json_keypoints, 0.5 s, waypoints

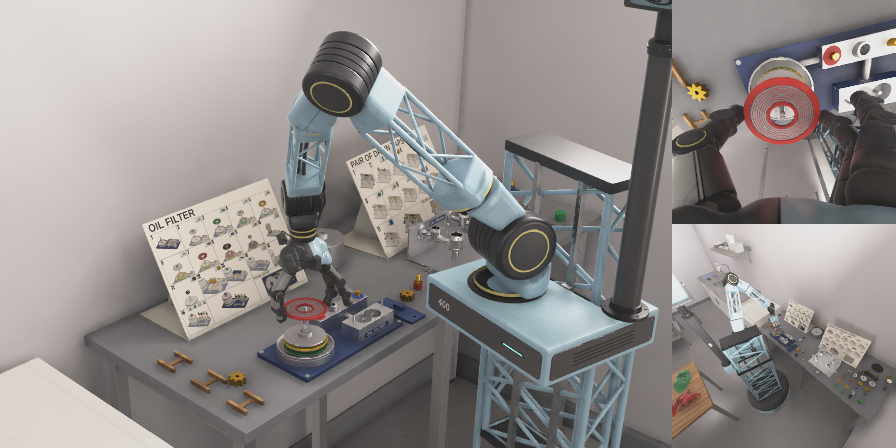R 300 -398 137, -4 -1 -100, -100 0 4, 98, tips 0 -64 175, 30 94 176, 0 57 178, -30 95 176. Base. Camera 1289 1243 1209, -50 -76 -41, -84 54 1
{"arm": {"points": [304.2, -397.5, 256.9, 358.9, -398.1, 134.8, 240.7, -398.1, 139.2], "thumb": [0.0, -64.2, 175.5], "index": [30.3, 94.5, 176.1], "middle": [0.0, 57.4, 178.0], "ring": [-30.3, 95.3, 176.0]}, "base": [0.0, 0.0, 0.000]}

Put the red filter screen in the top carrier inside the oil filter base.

{"arm": {"points": [303.6, -397.4, 195.3, 350.7, -398.3, 73.5, 247.4, -398.3, 77.4], "thumb": [0.0, -52.8, 175.9], "index": [30.3, 94.4, 176.2], "middle": [0.0, 39.8, 177.0], "ring": [-30.3, 95.0, 176.1]}, "base": [0.2, 0.0, 0.000]}
